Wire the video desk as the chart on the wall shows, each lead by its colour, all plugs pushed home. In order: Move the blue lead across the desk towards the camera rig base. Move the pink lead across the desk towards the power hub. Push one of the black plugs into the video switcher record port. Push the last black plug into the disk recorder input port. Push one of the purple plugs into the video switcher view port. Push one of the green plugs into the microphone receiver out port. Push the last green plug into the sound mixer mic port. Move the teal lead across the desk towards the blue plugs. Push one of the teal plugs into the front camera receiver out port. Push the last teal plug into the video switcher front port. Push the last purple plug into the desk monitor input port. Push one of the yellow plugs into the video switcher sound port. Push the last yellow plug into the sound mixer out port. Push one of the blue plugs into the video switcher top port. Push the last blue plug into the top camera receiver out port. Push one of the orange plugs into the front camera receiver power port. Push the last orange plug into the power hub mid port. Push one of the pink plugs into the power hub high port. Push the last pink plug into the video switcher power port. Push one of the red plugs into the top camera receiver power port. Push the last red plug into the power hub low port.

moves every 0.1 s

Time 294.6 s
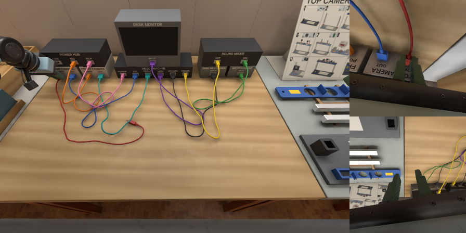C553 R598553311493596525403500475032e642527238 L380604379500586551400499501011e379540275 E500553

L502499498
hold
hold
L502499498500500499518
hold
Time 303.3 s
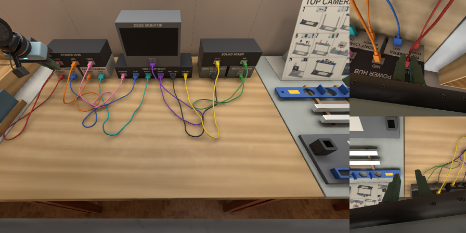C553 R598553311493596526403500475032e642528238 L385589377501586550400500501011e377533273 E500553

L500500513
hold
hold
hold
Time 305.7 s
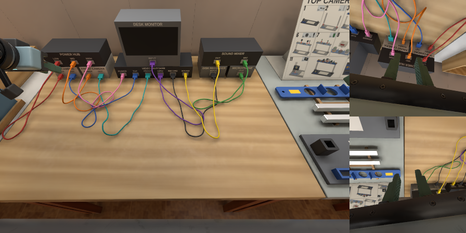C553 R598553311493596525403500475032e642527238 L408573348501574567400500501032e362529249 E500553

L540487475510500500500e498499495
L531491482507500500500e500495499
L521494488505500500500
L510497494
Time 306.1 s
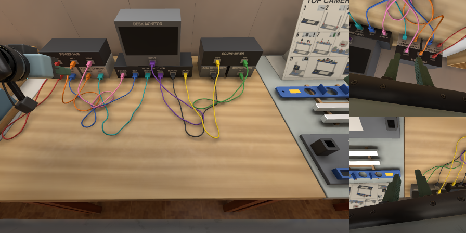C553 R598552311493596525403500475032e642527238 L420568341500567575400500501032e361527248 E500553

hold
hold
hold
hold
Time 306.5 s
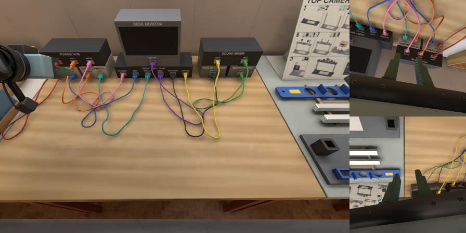C553 R598552311493596525403500475032e642527238 L420568341500567574400500501032e361527248 E500553

hold
hold
hold
hold
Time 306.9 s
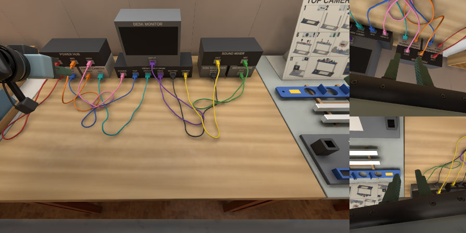C553 R598552311493596525403500475032e642527238 L420568341500567574400500501032e361527248 E500553

done
